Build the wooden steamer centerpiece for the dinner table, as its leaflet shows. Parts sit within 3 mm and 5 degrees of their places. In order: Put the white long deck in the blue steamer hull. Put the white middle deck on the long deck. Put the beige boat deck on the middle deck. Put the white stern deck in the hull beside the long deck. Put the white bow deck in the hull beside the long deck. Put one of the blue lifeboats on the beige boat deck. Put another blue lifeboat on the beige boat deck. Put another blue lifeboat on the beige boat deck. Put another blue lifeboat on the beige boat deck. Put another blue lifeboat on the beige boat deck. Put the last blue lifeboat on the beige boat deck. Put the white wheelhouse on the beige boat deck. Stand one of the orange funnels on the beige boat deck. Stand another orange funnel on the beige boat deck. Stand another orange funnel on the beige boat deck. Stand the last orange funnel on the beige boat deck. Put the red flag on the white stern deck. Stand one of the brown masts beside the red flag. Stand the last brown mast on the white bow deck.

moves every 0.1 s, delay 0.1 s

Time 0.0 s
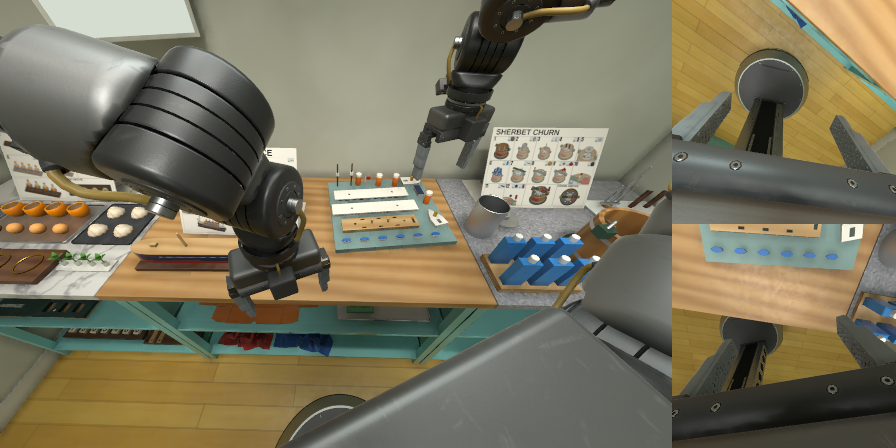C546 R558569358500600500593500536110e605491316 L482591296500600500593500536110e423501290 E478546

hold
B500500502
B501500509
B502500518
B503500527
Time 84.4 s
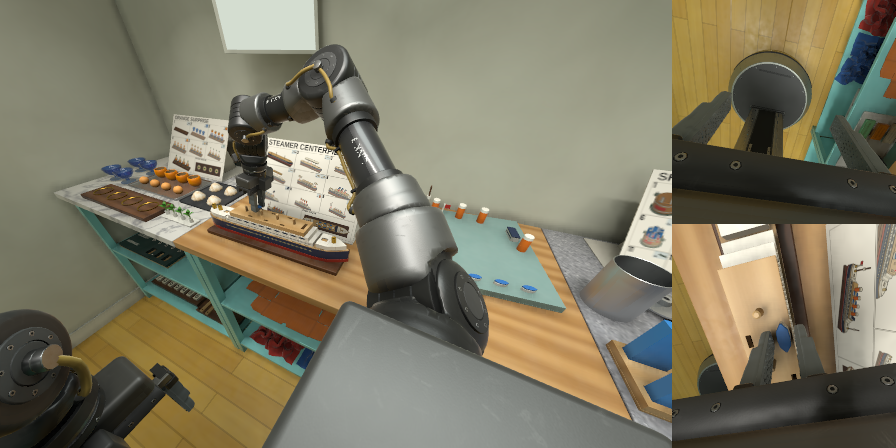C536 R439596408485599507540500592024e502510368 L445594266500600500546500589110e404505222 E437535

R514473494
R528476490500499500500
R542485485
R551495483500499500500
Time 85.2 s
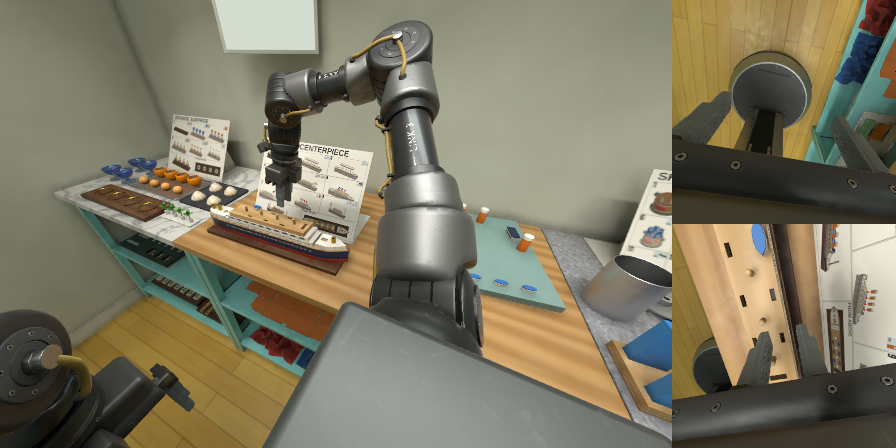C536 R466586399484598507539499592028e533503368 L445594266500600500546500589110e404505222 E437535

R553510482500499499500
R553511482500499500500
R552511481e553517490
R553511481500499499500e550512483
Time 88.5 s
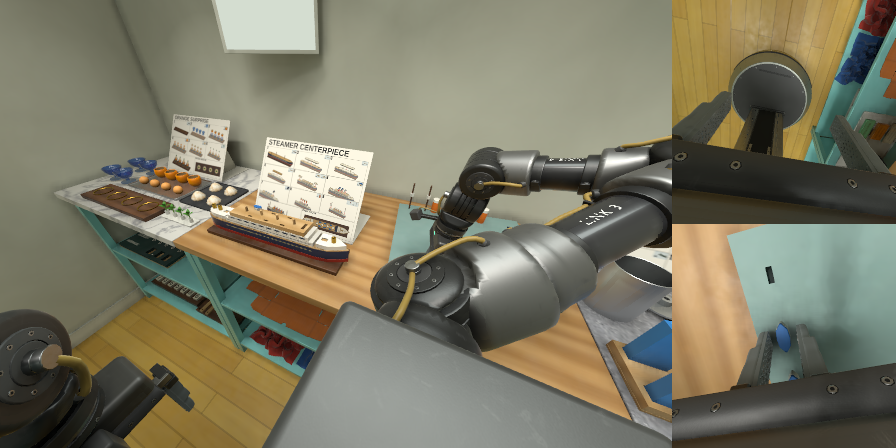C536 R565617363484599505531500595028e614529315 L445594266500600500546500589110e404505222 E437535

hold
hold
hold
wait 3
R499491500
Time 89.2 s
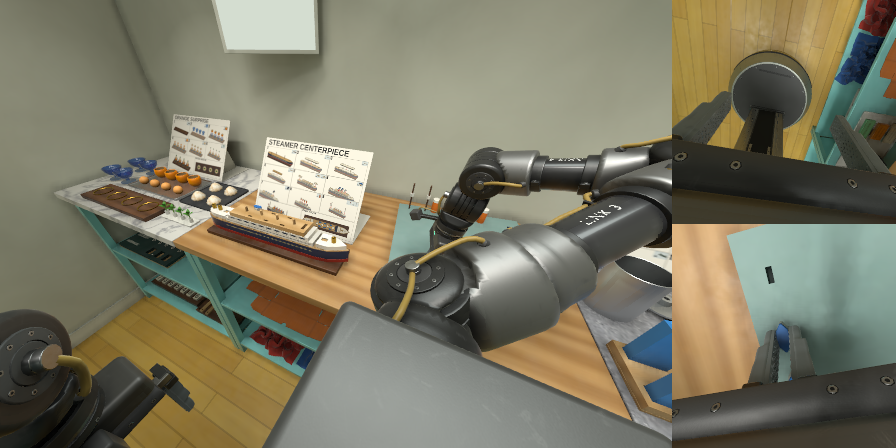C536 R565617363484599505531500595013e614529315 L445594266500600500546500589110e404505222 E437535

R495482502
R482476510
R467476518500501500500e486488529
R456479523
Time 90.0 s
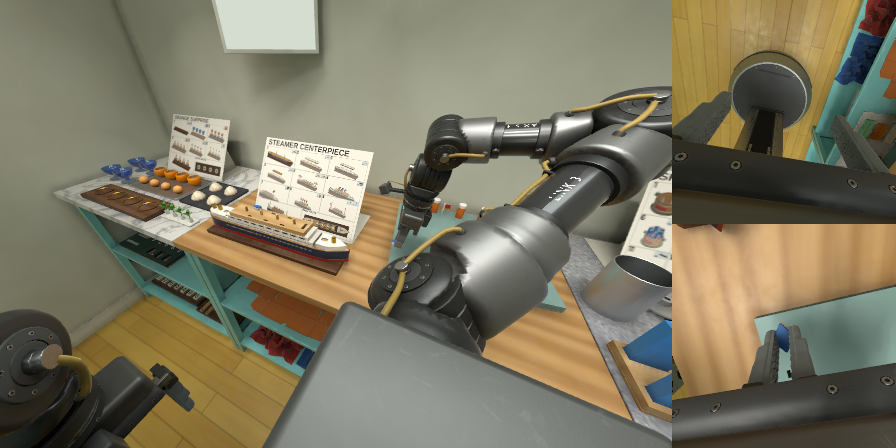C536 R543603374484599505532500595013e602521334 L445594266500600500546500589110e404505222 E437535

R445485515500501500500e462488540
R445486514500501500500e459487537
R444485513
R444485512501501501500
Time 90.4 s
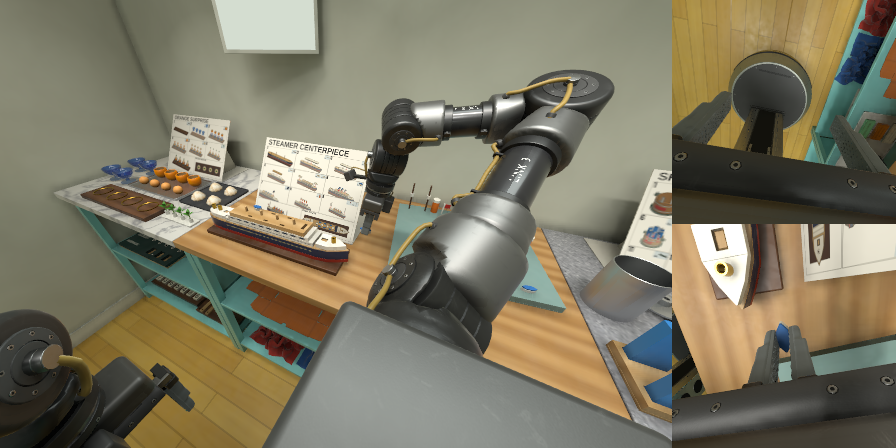C536 R520597380485599505534500594013e586517352 L445594266500600500546500589110e404505222 E437535

R444485513501502501500
R444485513e450484521
R444484512500501501500
R444484511500501501500
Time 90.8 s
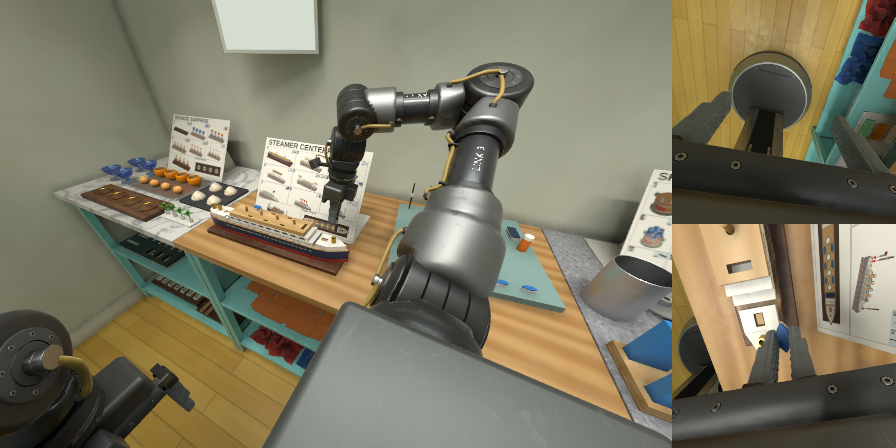C536 R497591386485599506537500593013e566514364 L445594265500600500546500589110e404505222 E437535

R444484511501501501500
R443484512501501501500
R443484512e444484499
R443485512500501501500
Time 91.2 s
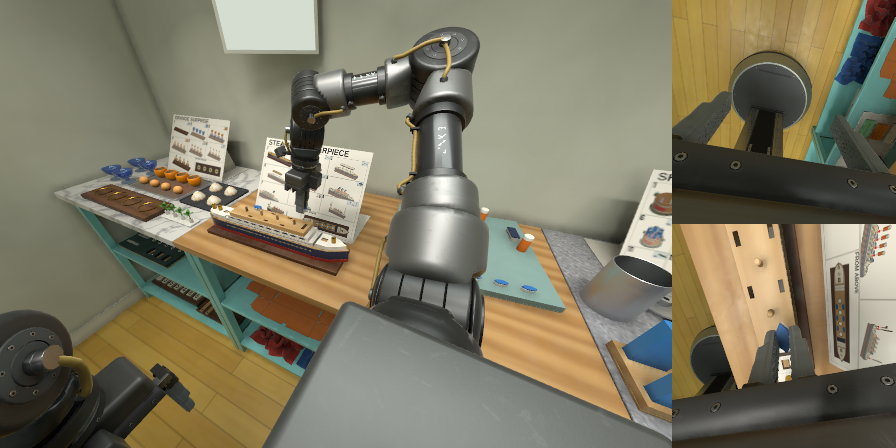C536 R475585391485599506538500592013e543503367 L445594266500600500546500589110e404505223 E437535

R443488512
R442493513501501501500
R444500512
R452514511501501500500e450514501
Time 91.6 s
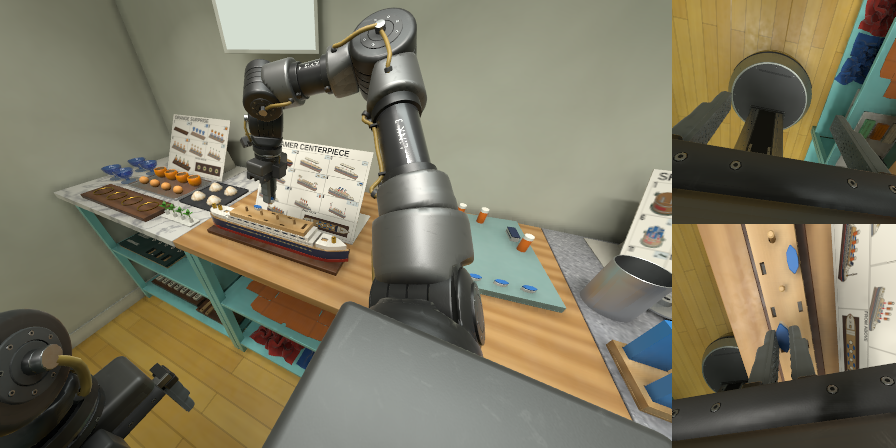C536 R451581396485599506540501592013e519500365 L445594266500600500546500589110e404505222 E437535

R463525509e461520505
R478528506e478517506
R491521503501500501500
R498510501
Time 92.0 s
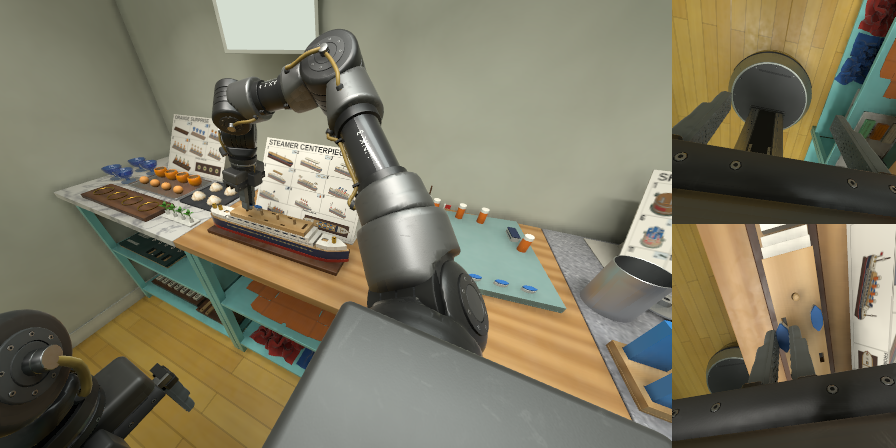C536 R436590399486599506541500591013e502506366 L445594266500600500546500589110e404505222 E437535

hold
hold
hold
hold
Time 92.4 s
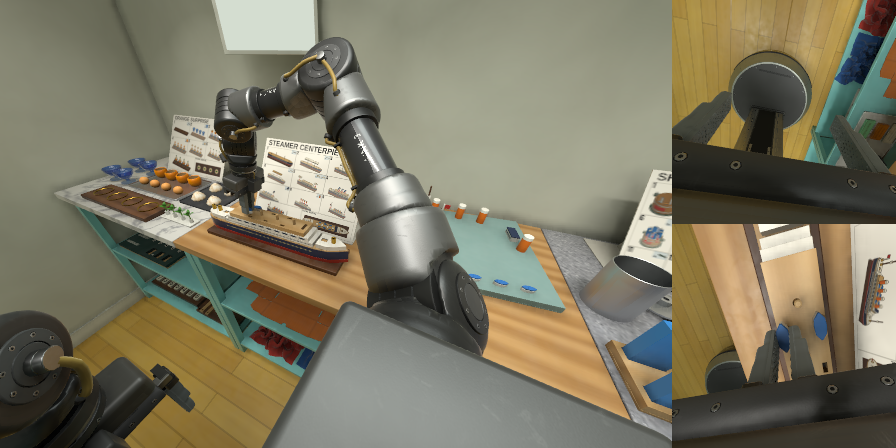C536 R435593399485599507541500591013e502508367 L445595266500600500546500589110e404505223 E437535

R501500500
R501502500
R501504500500499500500
R500504500
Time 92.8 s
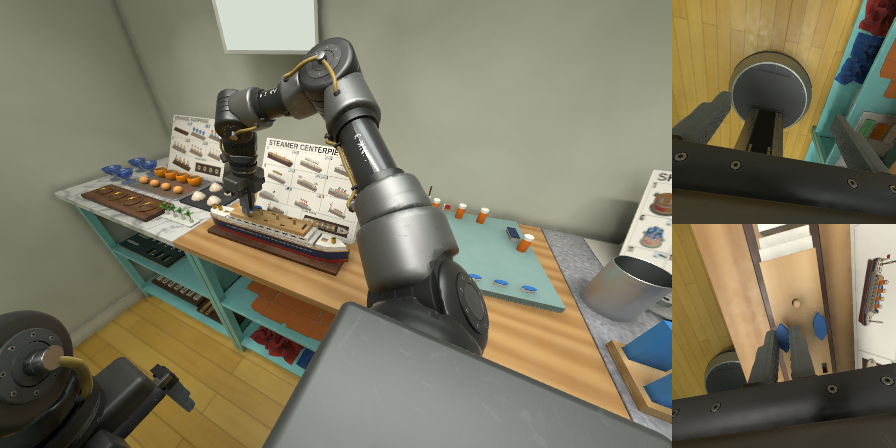C536 R435593399485599507541500591013e502508367 L445595266500600500546500589110e404505223 E437535

R500504500
R500503500
R501504499
R500504499
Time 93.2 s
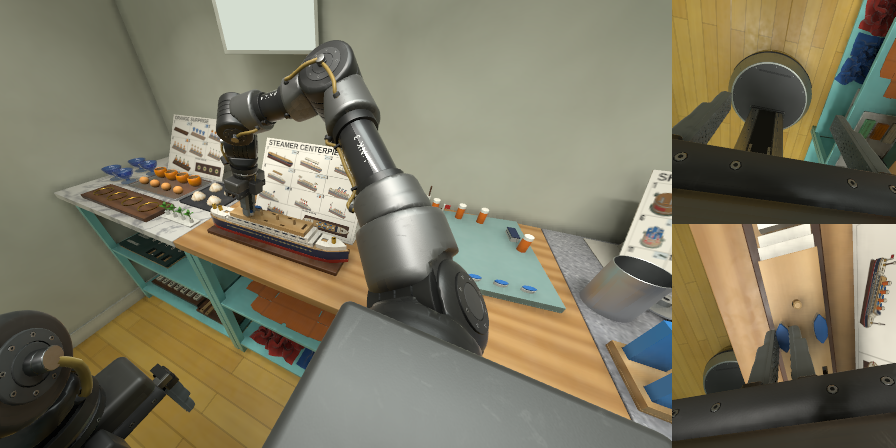C536 R435595400485599507540500592013e502509368 L445595266500600500546500589110e404505223 E437535

R500504500
R500503500
R500502500
hold
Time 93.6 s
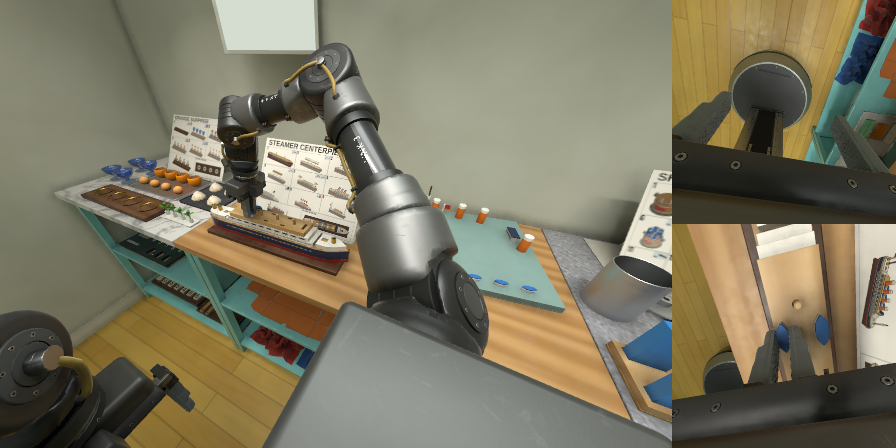C536 R435597399485599507540500592013e502510368 L445595266500600500546500589110e404505223 E437535

R500500500
hold
hold
R500500500500500500511
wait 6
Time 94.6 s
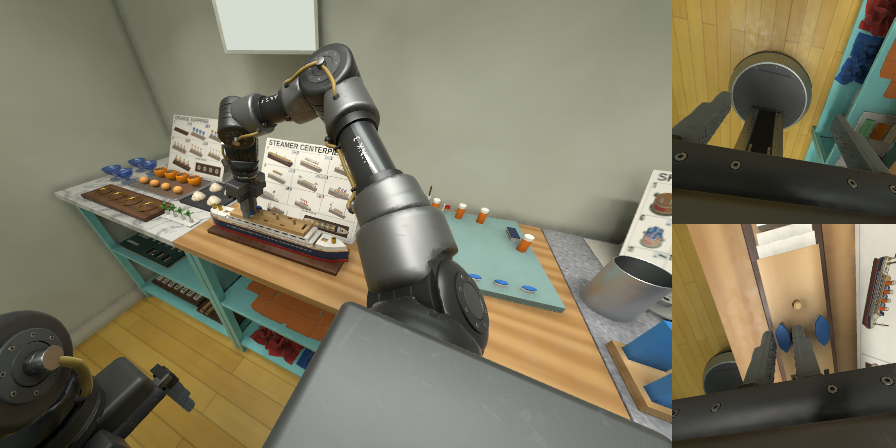C536 R435597399485599507540500592024e502510368 L445595266500600500546500589110e404505223 E437535

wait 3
R500498500 L500498500
R500493500e499494499 L500494500e500494499
R500486500e499486499 L500487500e500487500
R500480499e500480500 L500480499e500480500
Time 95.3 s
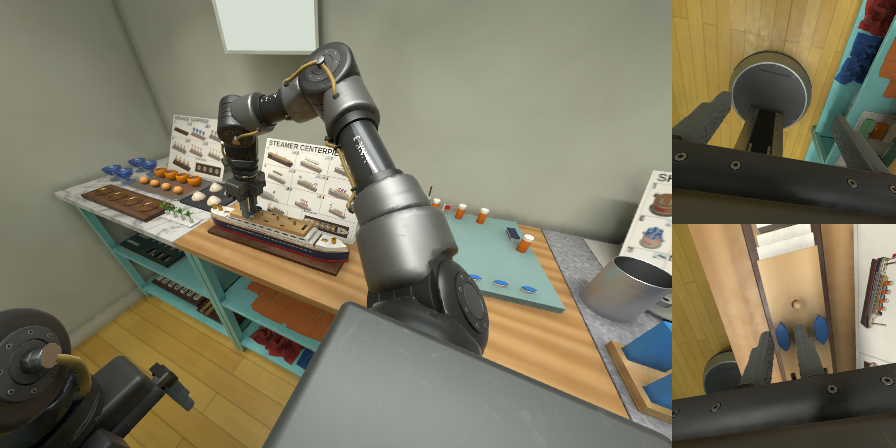C536 R435596399485599507540500592024e502510368 L445594266500600500546500589110e404505222 E437535

R501475499e500477499 L501474499e500476499
R501473499e500476499 L500473499e501475498
R500475500e499477499 L500476500e500477499
R499477500e499478499 L500477500e500477500
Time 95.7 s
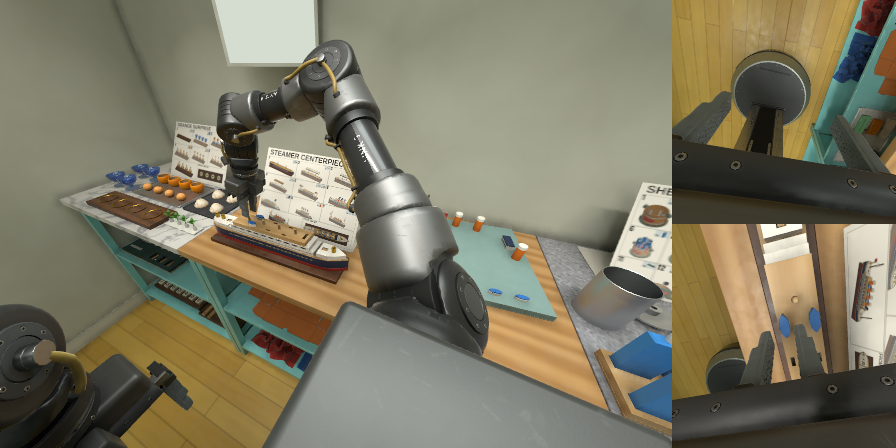C536 R435595399485599507540500592024e502510368 L444593266500600500546500589110e404505222 E437535

R500478500e499478500 L500478500e500478500
R500478500e500478500 L500478500e500478500
R501478499e500479500 L500479500e500479500
R500479499e500480500 L500479499e500479500
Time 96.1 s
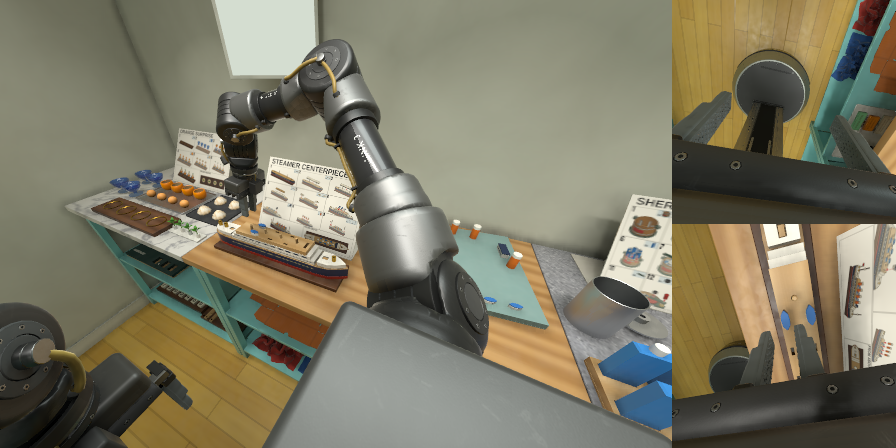C536 R435595400485599507540500592024e502510368 L445592266500600500546500589110e404505222 E437535

R500480500e499480500 L500480499e500480500
R500481500e499480500 L500480500e500480501
R500480500e499480500 L500480500e500480501
R500480500e500480501 L500480500e500480501
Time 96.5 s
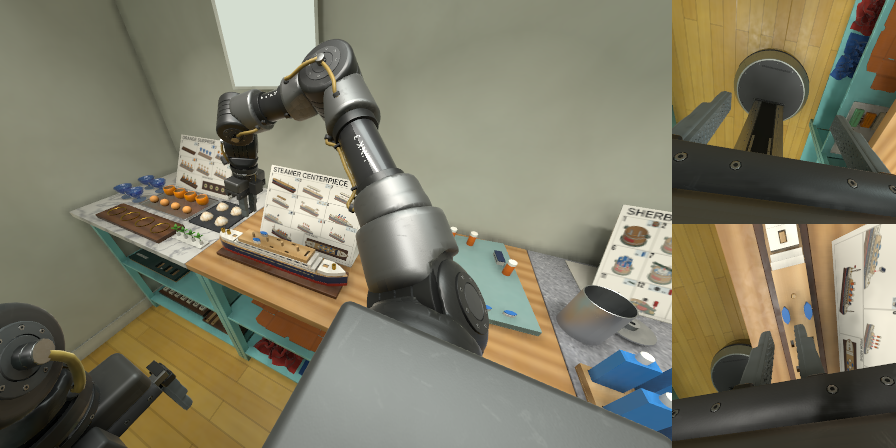C536 R435595399485599507540500592024e502509368 L445592266500600500546500589110e405505222 E437535

R500483500e499481502 L500483500e499481502
R500490499e499487502 L500490500e499487503
hold
R500499500
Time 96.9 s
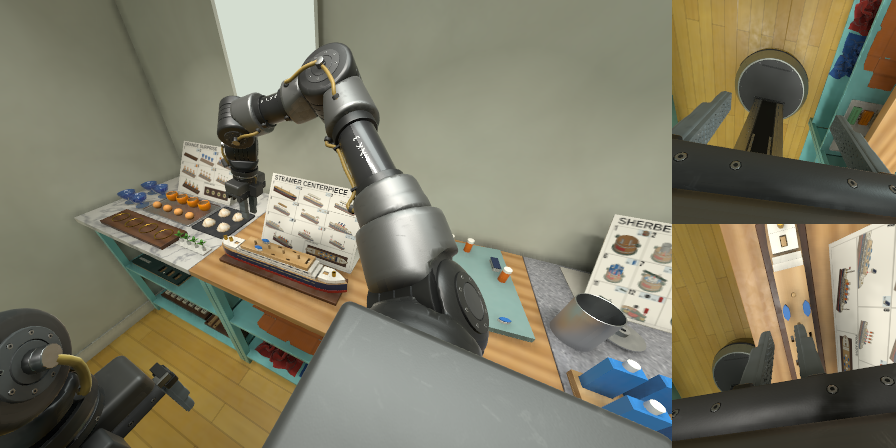C536 R435597399485599507540500592024e501510368 L444594266500600500546500589110e404505223 E437535

hold
hold
hold
R513503496500500499504
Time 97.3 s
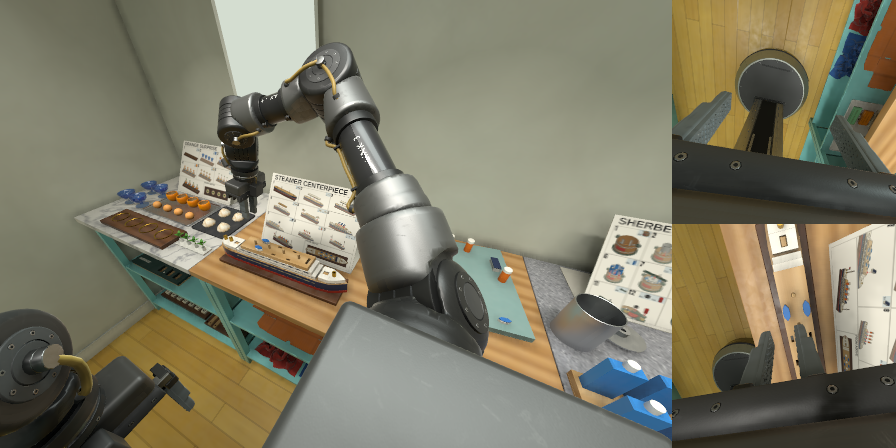C536 R435596399485599507540500592024e502509368 L445594266500600500546500589110e404505222 E437535

R527508492
R542513489499499499500
R551515487499499499500
R556517485499499498500
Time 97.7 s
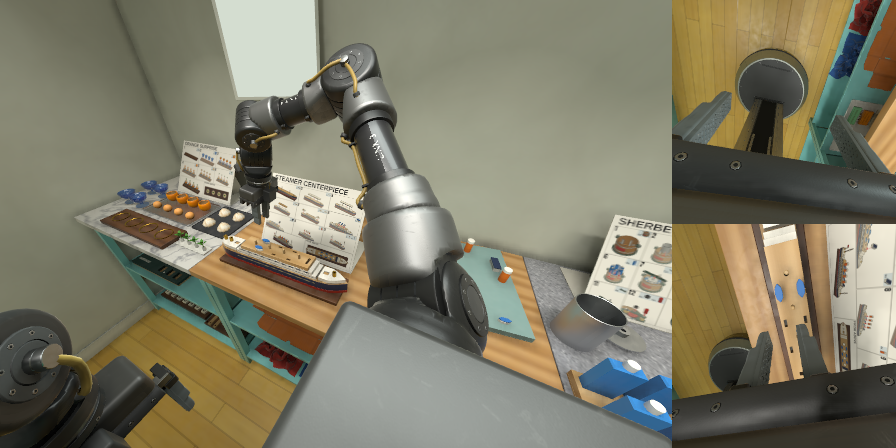C536 R448600396486599506540500592028e511509371 L445594266500600500546500589110e404505222 E437535

R555516484499499498500
R554516484499498498500
R554517484499498498500
R555517484499499497500
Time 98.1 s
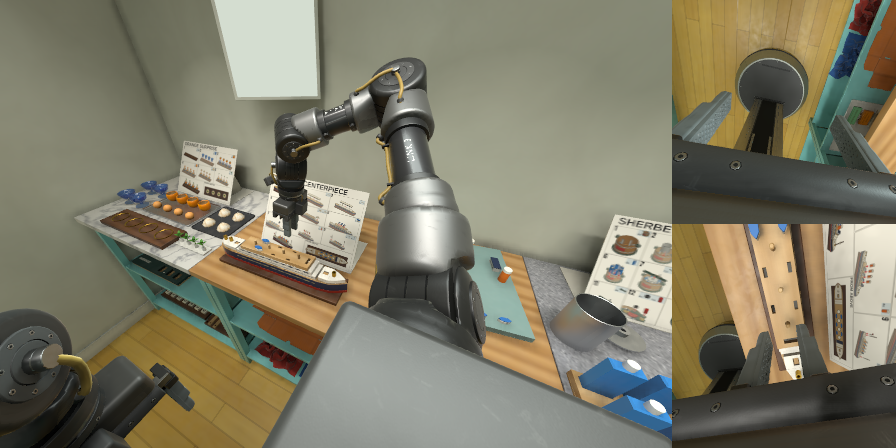C536 R470607389488599505538500593028e533514374 L445594266500600500546500589110e404505222 E437535

R556517485
R555516485499499498500
R553516485499499498500e548523493
R551516485500498497500e538499485
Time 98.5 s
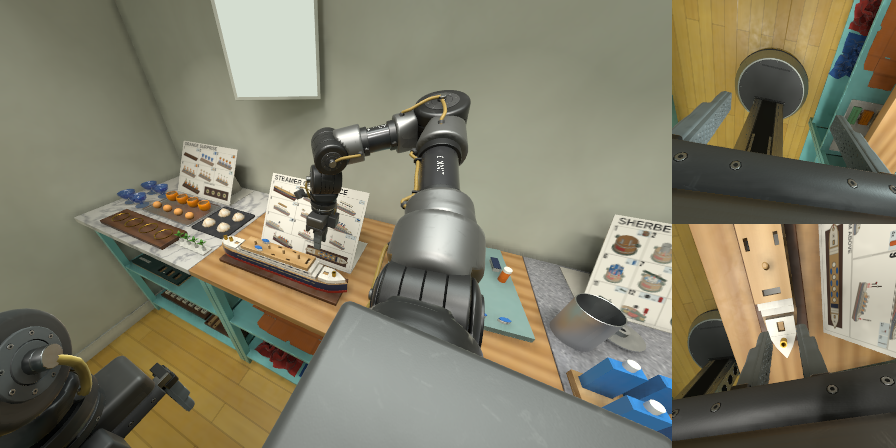C536 R492614383489599504536500593028e555526375 L444594266500600500546500589110e404505222 E437535

R551515486500499497500e533484479
R553515485499499497500e532482476 L499500498
R554515484
R556517484499499498500
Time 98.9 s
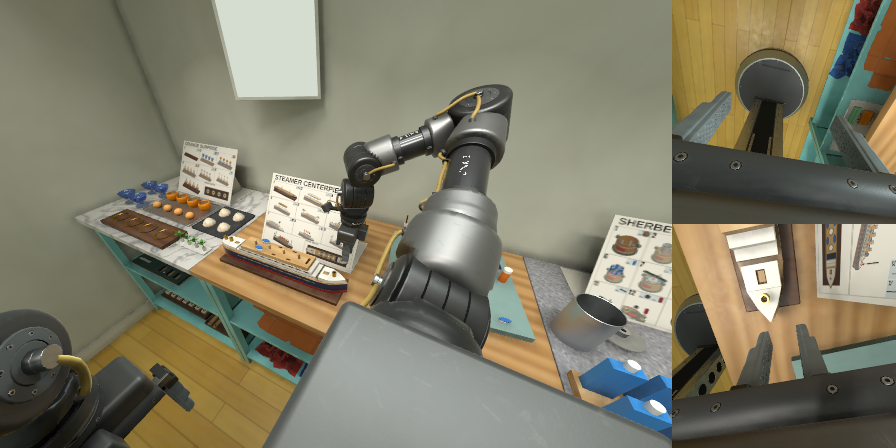C536 R513621377493600503534500594028e570523368 L445594266500600500546500589110e404505223 E437535

R556517485499499498500
R556517485499499497500
R555516484
R555516484499499498500
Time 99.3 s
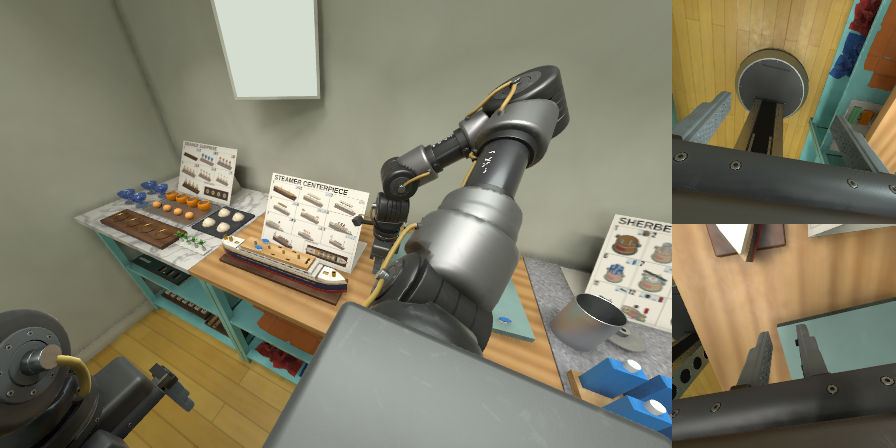C536 R536628371495600502533500594028e581517356 L444594265500600500546500589110e404505222 E437535

R556516484499499498500
R556517485499499498500
R556517484500499498500
R553516485500499498500
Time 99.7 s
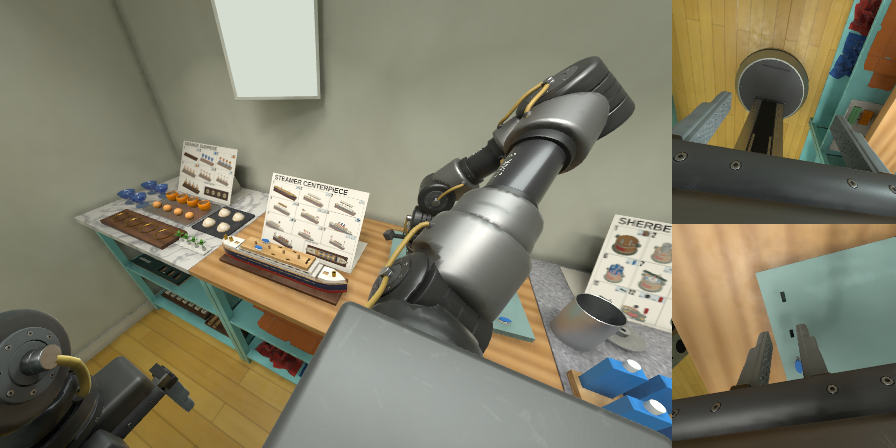C536 R559635364497600501531500595028e590514346 L445594266500600500546500589110e404505222 E437535

R550514485499499497500
R541512488
R528508492
R515504496
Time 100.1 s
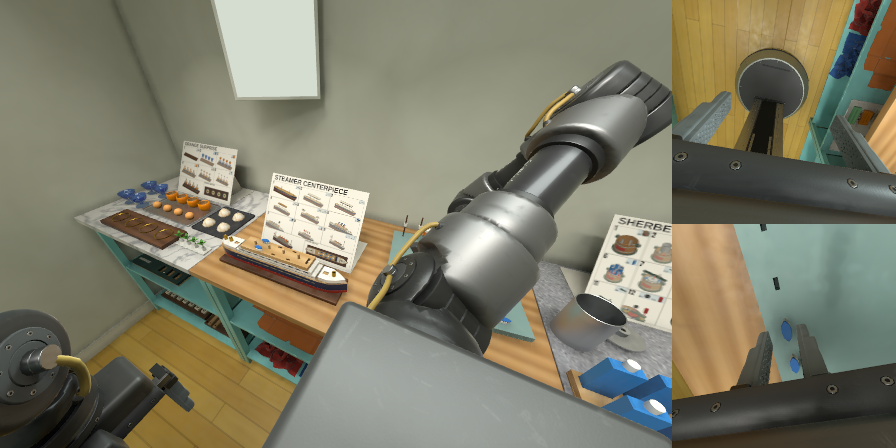C536 R577641359500600500530500595028e597515339 L444594266500600500546500589110e404505222 E437535

R506501498
hold
hold
hold
R499509500
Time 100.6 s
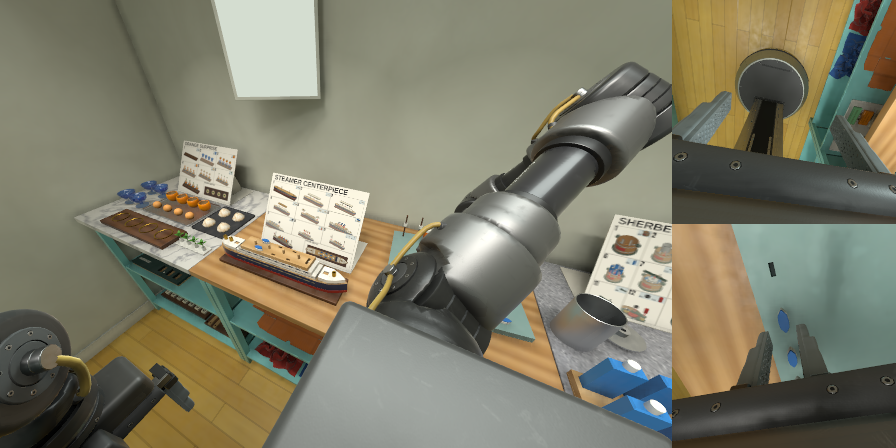C536 R580642358500600500530500595028e598516337 L445594266500600500546500589110e404505222 E437535

R499518500
R499522501
R500521501e503520510
R500517500e502517508
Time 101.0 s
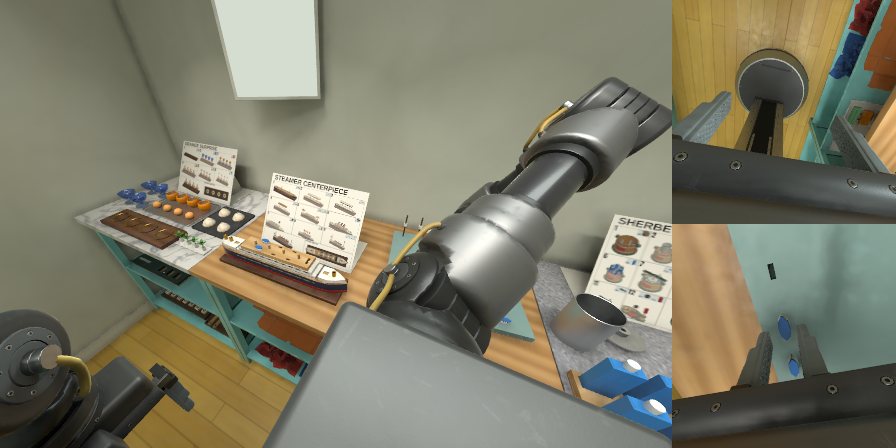C536 R580647358500600500530500595028e599521340 L445594266500600500546500589110e404505222 E437535

R500511499e501511505
R500505499e500506503
hold
hold
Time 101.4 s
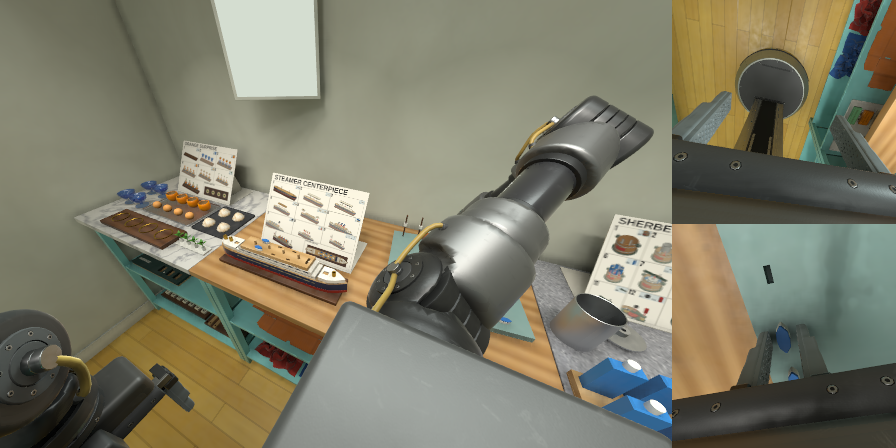C536 R580653358500600500530500595028e599525343 L445594265500600500546500589110e404505222 E437535

R500500500500501500479
hold
hold
hold
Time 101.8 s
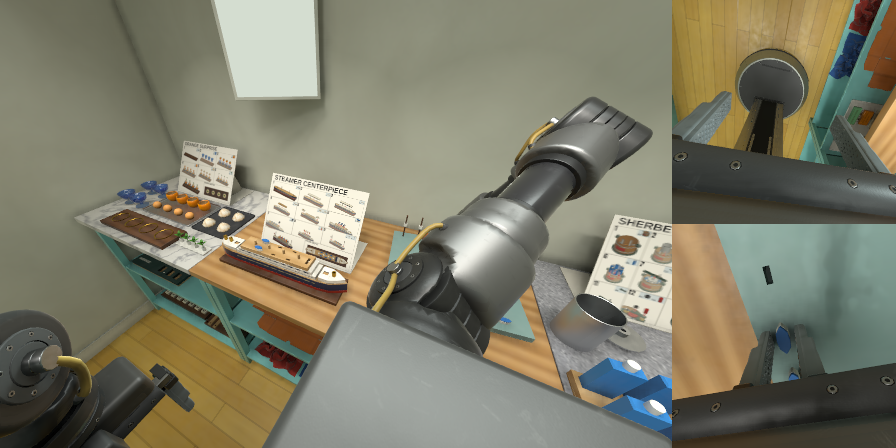C536 R580653358500600500531500595017e599526343 L445594265500600500546500589110e404505222 E437535

hold
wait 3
R498492500
R494484501
R480479506
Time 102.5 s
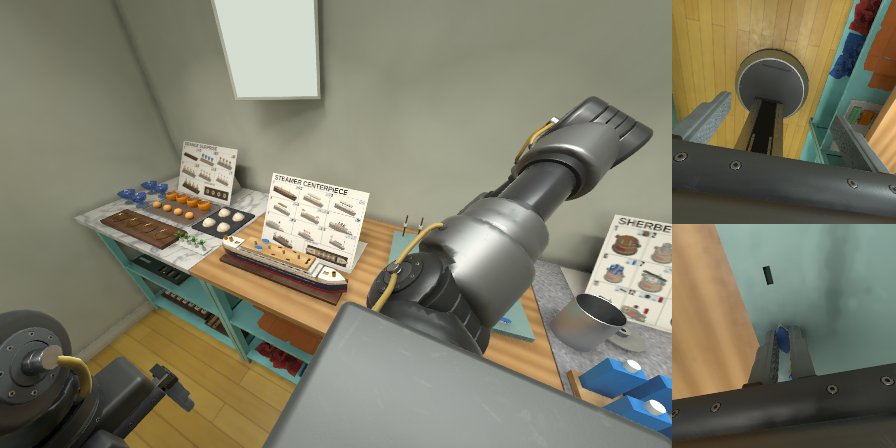C536 R579652358500600500531500595013e599525342 L445594265500600500546500589110e404505222 E437535

R466478511
R455481516500501499500
R450484517
R448486518500501500500e482506524
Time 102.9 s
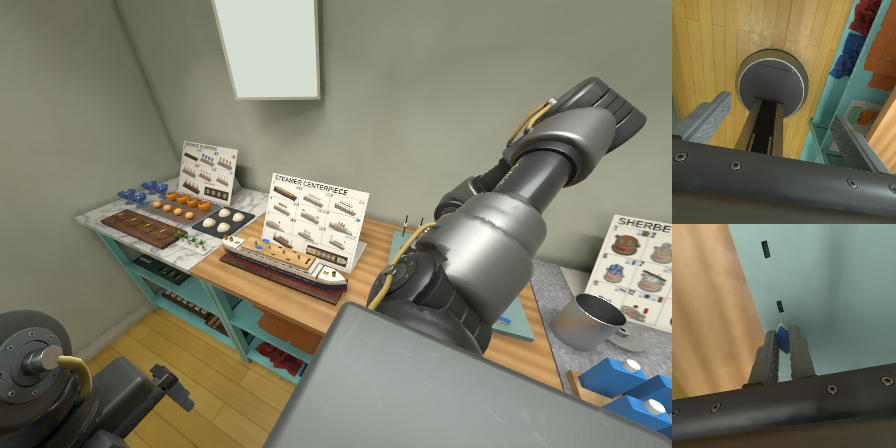C536 R567643362500600500532500595013e594520346 L445594266500600500546500589110e404505223 E437535

R448487518500502501500
R448488517
R448488517500501500500
R448488518500501500500
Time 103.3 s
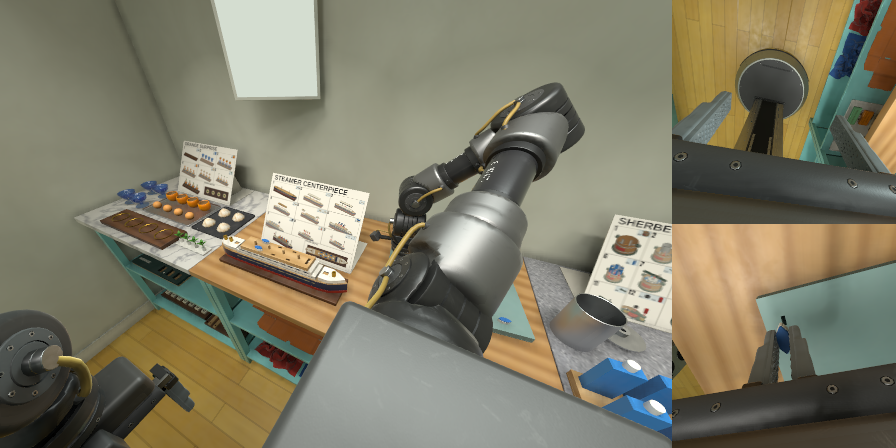C536 R546638370500600500534500594013e586523356 L444594266500600500546500589110e404505222 E437535

R447488518500501500500
R447489518500501500500
R451489517500501500500
R464492512e480528519
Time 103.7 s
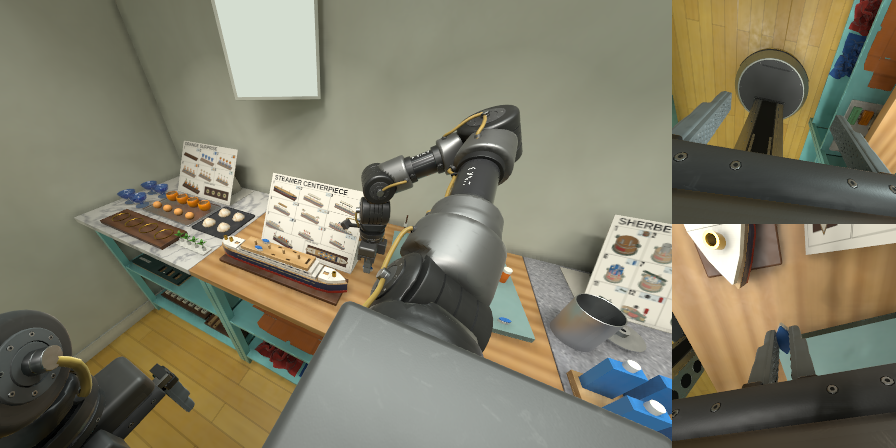C536 R525633377500600500535500594013e576533368 L445594265500600500546500589110e404505222 E437535

R477495507501501500500e485518512
R485497505
R486496505
R486496505500500500500
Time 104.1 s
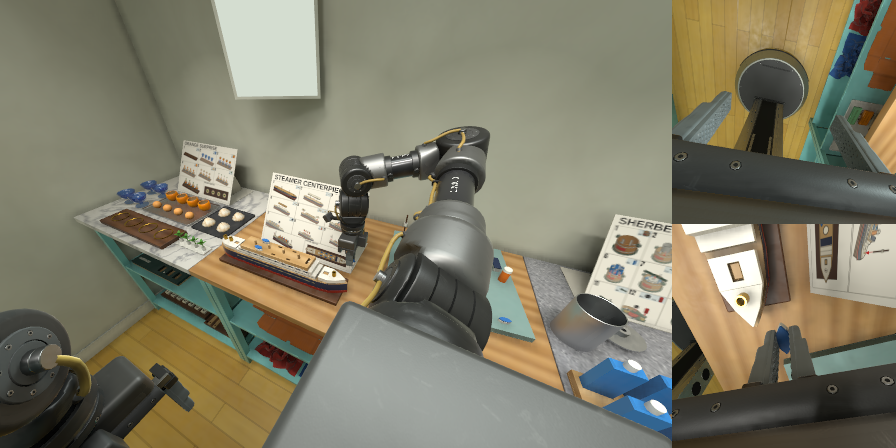C536 R513630381500600500536500593013e570542374 L445594265500600500546500589110e404505222 E437535

R486497505e489514507
R486497505e489507507
R487497504e488500506
R485496504500501500500e486494506
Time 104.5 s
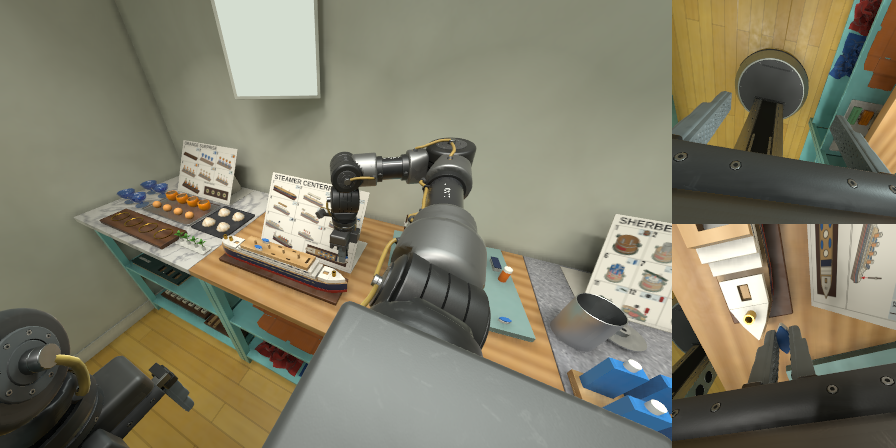C536 R508629383500600500536500593013e565548377 L445594265500600500546500589110e404505222 E437535

R484497504e483482504
R483496505e481472503
R483495505e480473502
R483495505e480473501
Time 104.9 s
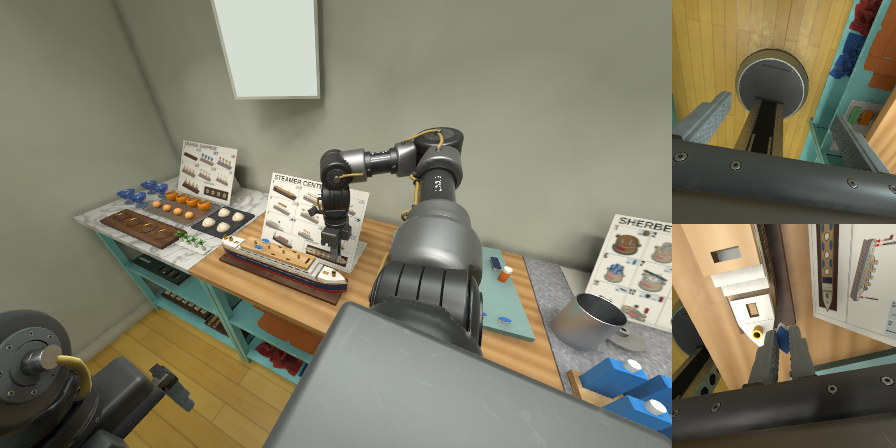C536 R501627385501600500537500593013e558541378 L445594265500600500546500589110e404505222 E437535

R484496505e480477500
R475493509500501501500e469474500
R460490514e455473501
R450489517500501500500
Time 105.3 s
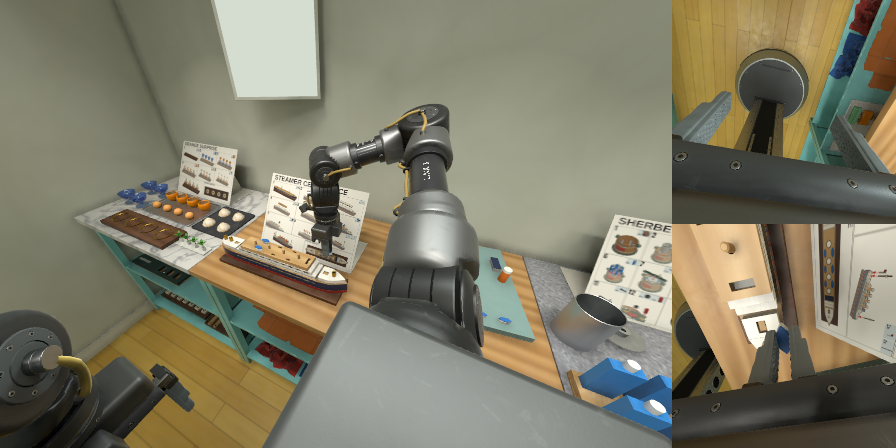C536 R493625388500600500538500593013e548530379 L444594265500600500546500589110e404505222 E437535

R447489517500501500500
R446490518501502501500
R447493517
R451500517500501501500
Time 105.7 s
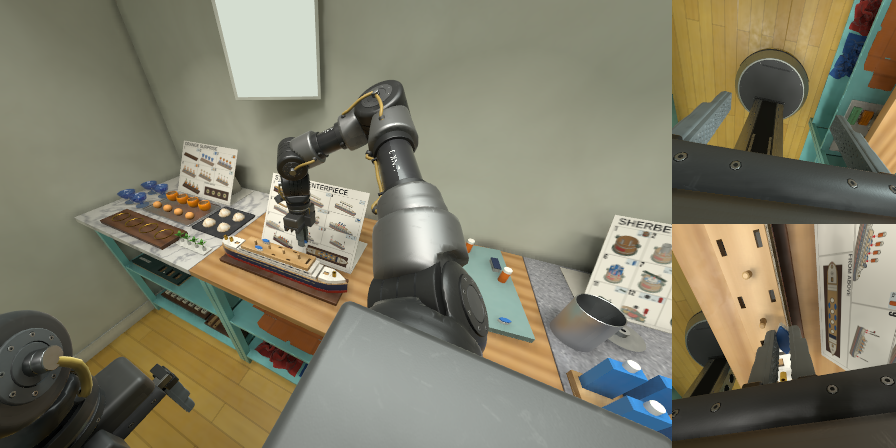C536 R473621395501600500539500592013e525522378 L445595265500600500546500589110e404505222 E437535

R455507516
R467513512500501500500
R482515506
R495511503
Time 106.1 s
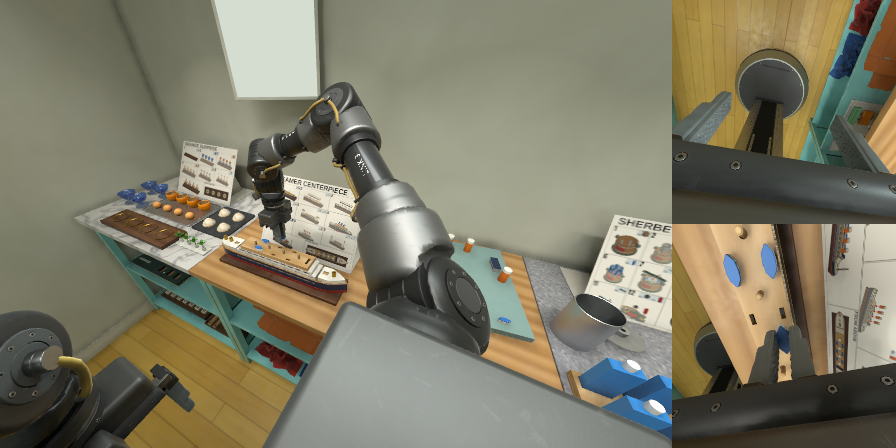C536 R454624401501600500540500591013e504524376 L445594265500600500546500589110e404505222 E437535

R501505501
hold
hold
hold
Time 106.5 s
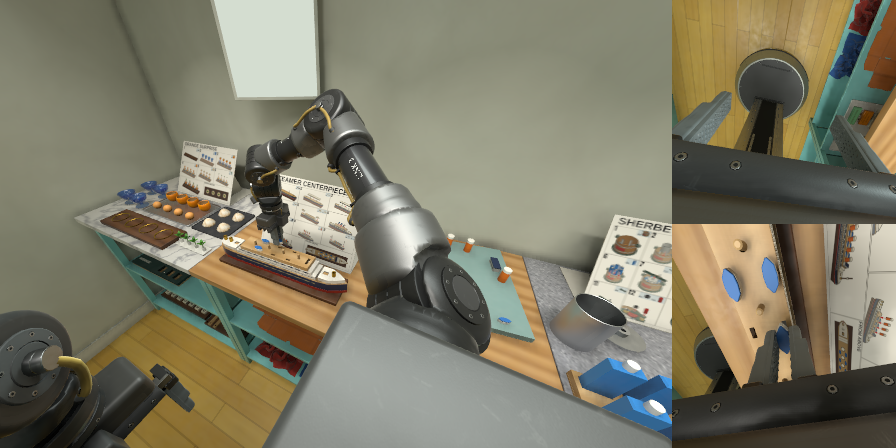C536 R453627402500600500541500591013e501526376 L444594265500600500546500589110e404505222 E437535

hold
R500502500
R501504500
R501505500500501501500
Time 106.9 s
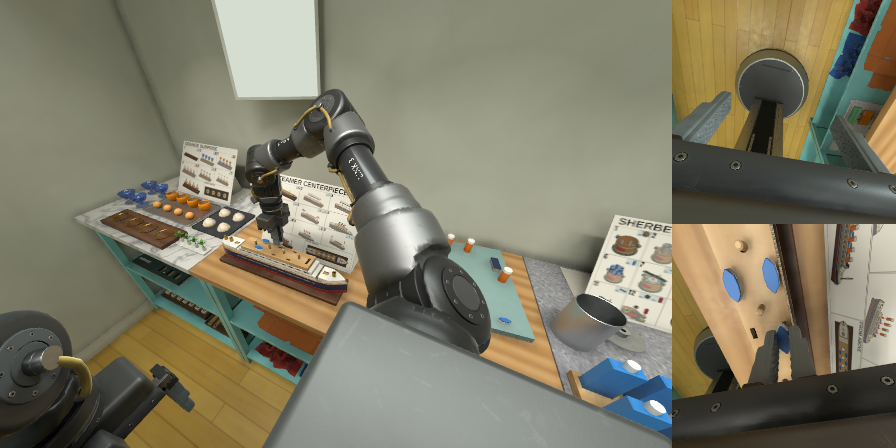C536 R453627402500600500541500591013e502526376 L445594266500600500546500589110e404505222 E437535

R500505500
R500505500
R500504500501500500500
R500504500
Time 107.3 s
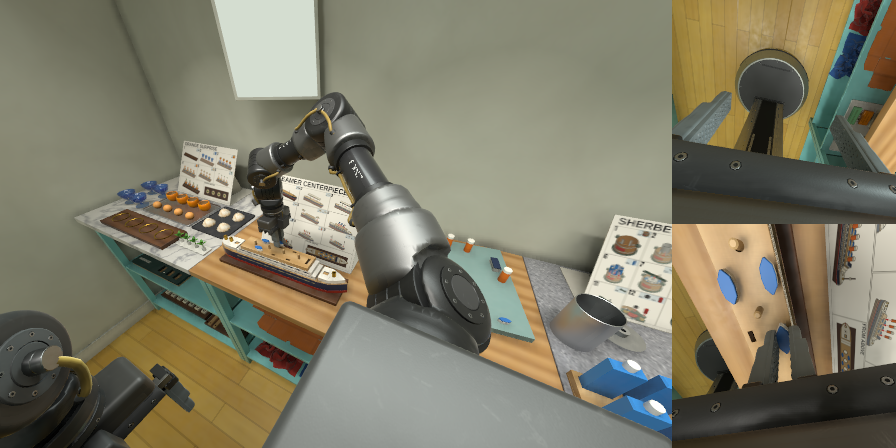C536 R453629402500600500542500591013e502528377 L445594265500600500546500589110e404505222 E437535

R500504500
R500504500
R500504500
R500504500
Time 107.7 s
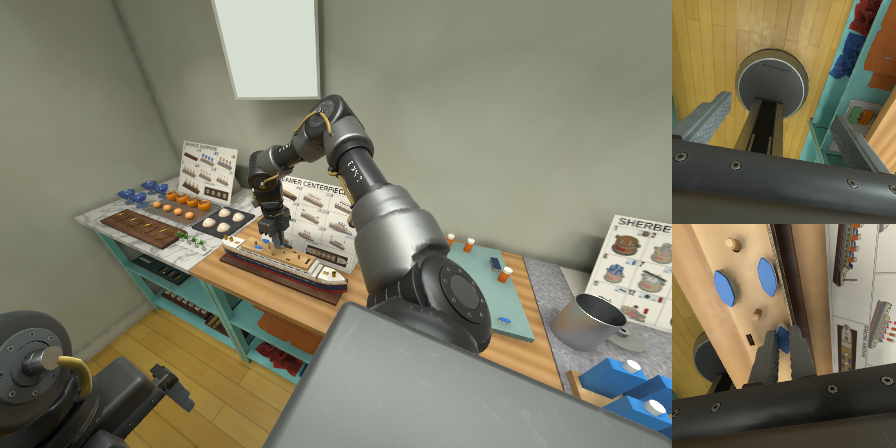C536 R453631402500600501542500591013e502529377 L445594266500600500546500589110e404505222 E437535

R500503500
hold
hold
hold
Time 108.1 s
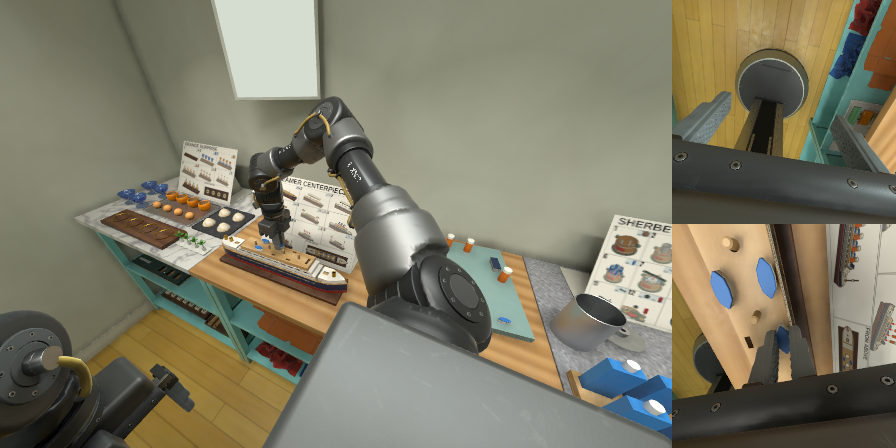C536 R453632402500600501542500591013e501529378 L445594266500600500546500589110e404505222 E437535

R500501500500500500511
hold
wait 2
R500499500
R500493499
